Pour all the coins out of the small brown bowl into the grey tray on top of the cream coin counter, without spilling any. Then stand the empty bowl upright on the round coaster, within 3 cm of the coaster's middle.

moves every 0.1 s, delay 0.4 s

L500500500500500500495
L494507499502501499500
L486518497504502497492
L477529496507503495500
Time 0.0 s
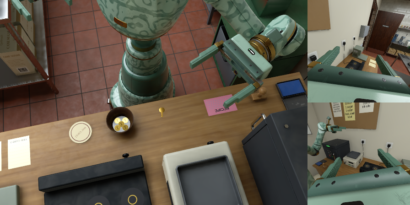C566 R434649383565507424427479435110e377698470 L532640323418508444444504583110e591695393

L471538497509504494492
L470543499510504493500
L470546502510503493492
L471546505510503492500
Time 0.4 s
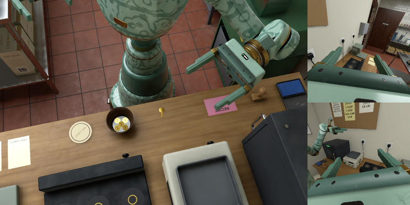C566 R434649383565507424427479435110e377698470 L528646322417512446446502584097e591695393

L472546507510503492491
L474548508510503492500
L475548509510502491492e497501495
L476548510511502491500
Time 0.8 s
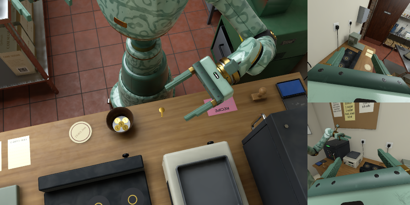C566 R434649383565507424427479435110e377698470 L514665322416528454450494586081e591695393

L477548510510501491492
L479549511510501490500
L481549512510501490491
L483549513510500490500e488506492
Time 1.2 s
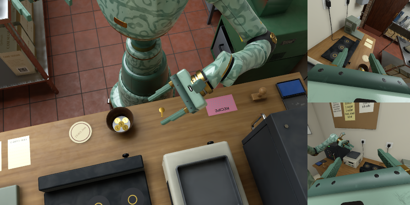C566 R434649383565507424427479435110e377698470 L502686325419545463452486587064e591695392

L484549513509500490497e484509493
L485550513509499489500e483510493
L486551513510499489500e482511493
L488551513509499489500e480512495
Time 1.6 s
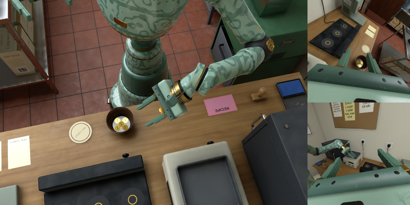C566 R434649383565507424427479435110e377698470 L493708330426561472451480585047e588696388

L489550512508499489500
L490543509506499492500
L491533504503499496500
L494520501501499498500
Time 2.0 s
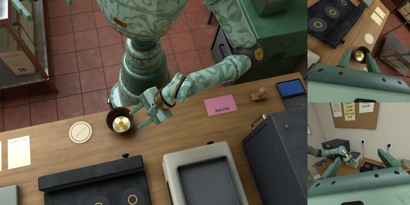C566 R434649383565507424427479435110e377698470 L486731336437576482447475581044e581700385

hold
L500500500
hold
hold
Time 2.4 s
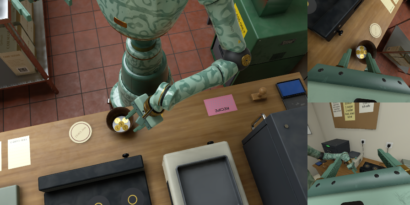C566 R434649383565507424427479435110e377697470 L481748339445583488444474579044e573706385

L498506501
L495517501
L491525501
L490530500
L489530499
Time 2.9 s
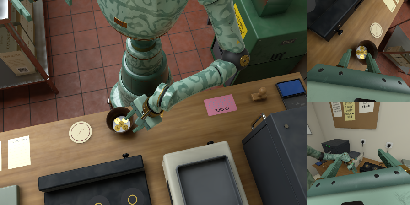C566 R434649383565507424427479435110e377697470 L481749339445583487443475578044e572706385

L490527499
L491521499500500500500
L493514499
L496508499
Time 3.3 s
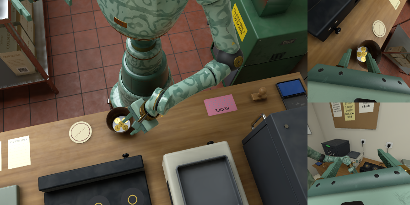C566 R434649383565507424427479435110e377697470 L478759339445583487443475578044e567710387

hold
hold
L500499500500500500460
L500500500500500500460
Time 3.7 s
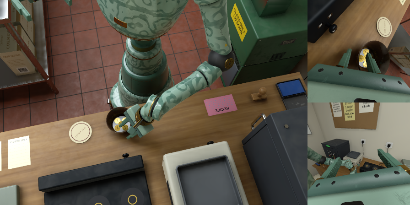C566 R434649383565507424427479435110e377697470 L474769338445583488444474579044e561713388

L500500501500500500464
hold
L501498500
L501489500e502499499
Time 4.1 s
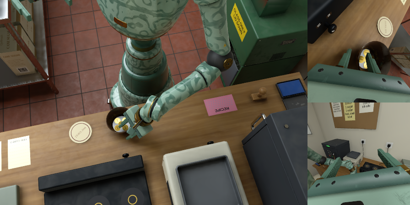C566 R434649383565507424427479435110e377697470 L473770338445583488444475579036e560713388

L500478500e504497497
R500499501 L500473501
L500474501
L500484500
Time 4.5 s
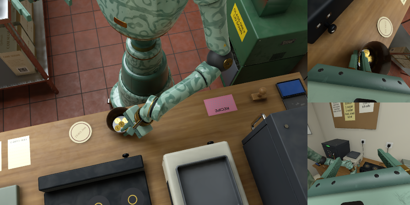C566 R434649383565507424427479435110e377698470 L473770338446583487444475579009e560713388

hold
hold
hold
L500485500
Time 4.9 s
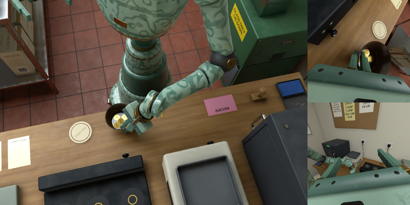C566 R434648383565507424427479435110e377697470 L473760338446583487443475579009e563711386

L501469500
L504457498
L507451496
L511449492500500499500e510481480
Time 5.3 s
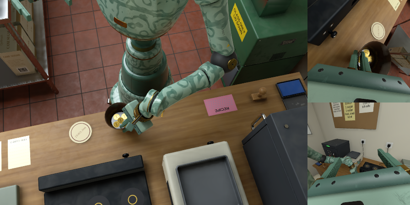C566 R434649383565507424427479435110e377697470 L473758338446583488443475579009e563711386

L517452488500500498500e511479480
L525458481500500497500
L532465476500500496500
L538473472500500494500
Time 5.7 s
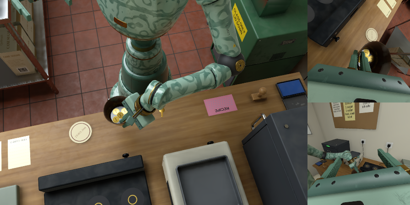C566 R434649383565507424427479435110e377697470 L476739336446583487443475579009e567705379

L541479470499500493500
L543483469498499492500e518473492
L544487469498499491500e515475494
L546490470498499489500e514474494
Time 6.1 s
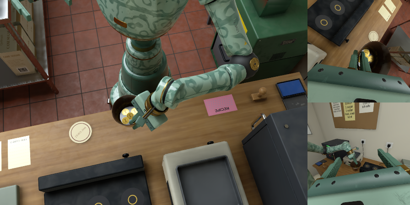C566 R434649383565507424427479435110e377697470 L488722328451586487442479579009e574695371

L547492471498499489500
L546493470498499489500
L546494470498499489500
L547496470498499488500
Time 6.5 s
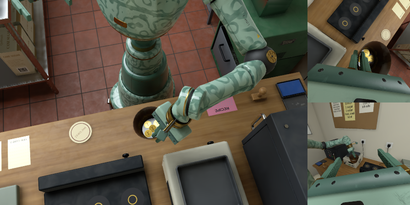C566 R434648383565507424427479435110e377697470 L507716314462591485440488579009e582682368

L547497469498499488500
L547497469498499488500
L546498469497499487500
L546500468497498486500
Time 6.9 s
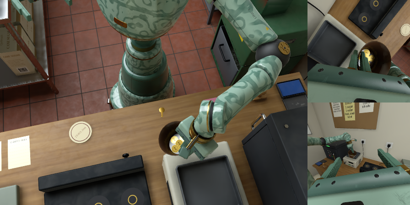C566 R434649383565507424427479435110e377698470 L528713302479596482438501578009e587671366

L545501467497498485500
L541502469497499484500e486494488
L535503472497499483500e485492488
L526502478496499482500e485493488
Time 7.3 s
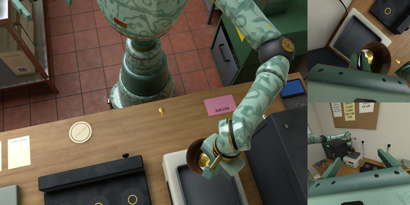C566 R434649383565507424427479435110e377698470 L549713288498598479439515577009e587666363

L516502484496499481500e484494488
L506502491496499481500e486495491
L497502496496499481500e485493490
L492503500497499481500e483488489
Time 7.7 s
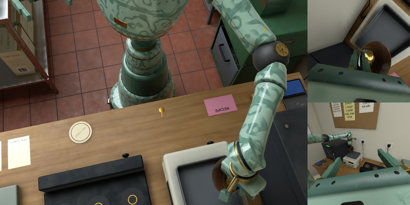C566 R434649383565507424427479435110e377697470 L567714276522595476443532576009e581663358

L490503502497499482500e480486487
L490502503497498483500e477486488
L490501504498498483500e472488487
L490499503498499483500e470491488
